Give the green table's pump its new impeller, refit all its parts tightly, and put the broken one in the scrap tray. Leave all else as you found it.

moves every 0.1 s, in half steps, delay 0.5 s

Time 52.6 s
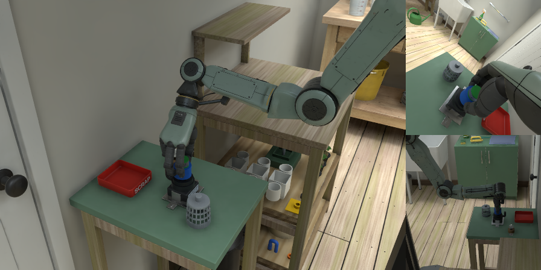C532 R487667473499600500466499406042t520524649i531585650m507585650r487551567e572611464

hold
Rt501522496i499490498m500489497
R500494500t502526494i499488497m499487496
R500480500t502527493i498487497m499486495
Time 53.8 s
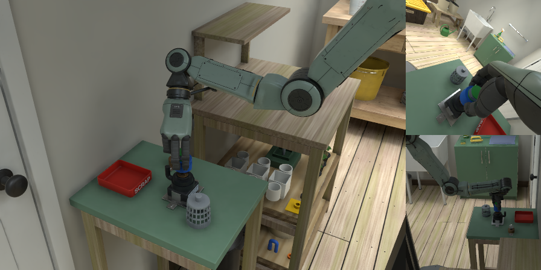C532 R488660473499600500490500401042t519524649i531585650m508585650r487551567e563606467

R566564504500520500500
R556570504500518500500
R540566504500516500500
R524554501500512500500t502524494i498489497m499488496
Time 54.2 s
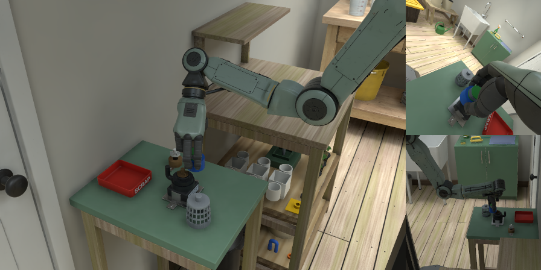C532 R498662473500600500480500402042t519524649i531585650m508585650r487551567e572611464

R510540499t502527494i498487497m499486496
R504530499
R500518500
Rt502522496i498490498m500489497
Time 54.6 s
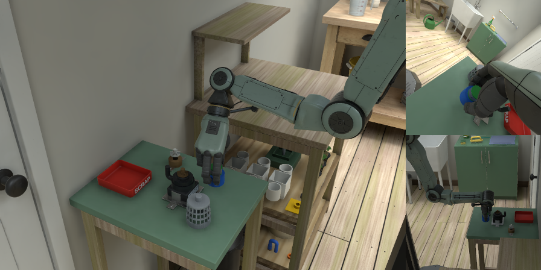C532 R512677474500600500466499406042t520524649i532585650m508585650r487551567e588617458

Rt502520496m500490497
R500502500
Rt502519496i499491498
Rt501512498i499494499m500494498
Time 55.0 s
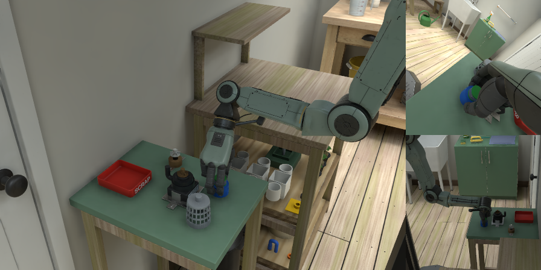C532 R514685474500600500462499407042t520524649i531585650m508585650r487551567e591618457

Rt500502500i500499500m500499500
Rt500499500i500501500m500501500
hold
Ri500501500m500501500
Rt500499500i500501500m500501500
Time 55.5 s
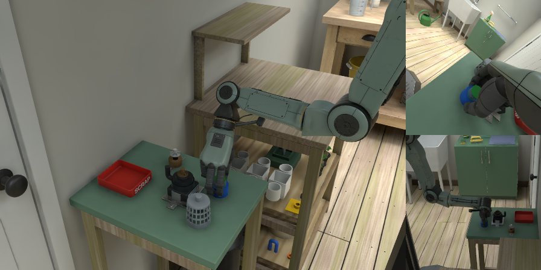C532 R514685474499600500463500407042t520524649i531585650m508585650r487551567e591618457

R500494500t500496500i500504500m500504500
R500476500t500494500i500508500m500509500r500498505
R498456500500504500500t500496500i500506500m500507500r500497507
R496442499500510498500t500499500m500503499r500497508
R492438499500518500500t500501500r500499507
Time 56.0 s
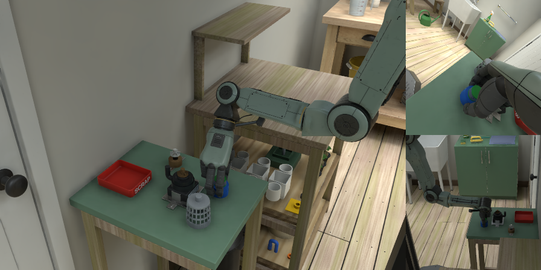C532 R514685474499600500463500407046t520521649i531587650m508587650r487551567e591618457

R484446500500528500500r500500505
R476456499498536500500t500501500
R466464497498538500500r500500502
R460472498500536500500
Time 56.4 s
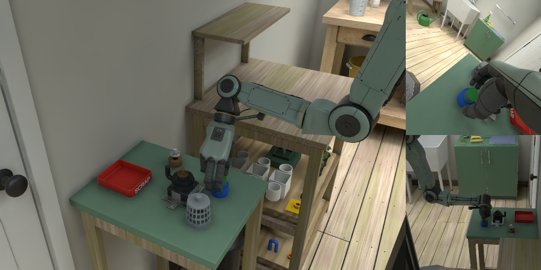C532 R514678474500600500460500408059t520516649i531594650m508595650r487549573e592618456

R454478497500536500500
R452482497500538500500
R452486497500538502500
R452490497500536502500
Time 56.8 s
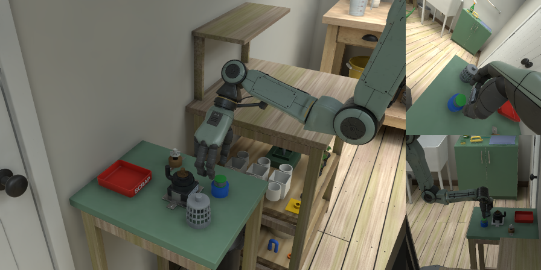C532 R508666474500600500438500422057t520517649i531594650m508594650r487548579e595618454

R452494497500534502500
R456496498502528502500
R468500497502518500500
R478502497500510500500
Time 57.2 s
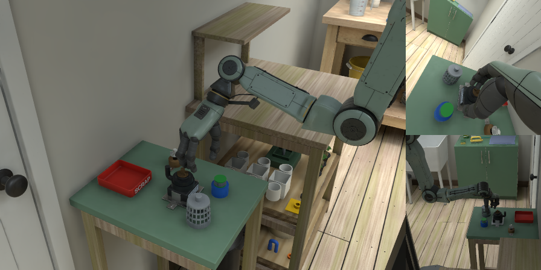C532 R499662473501600500420500440057t520518649i531594650m508594650r487548580e594618454

R488500498500506502500
hold
hold
hold
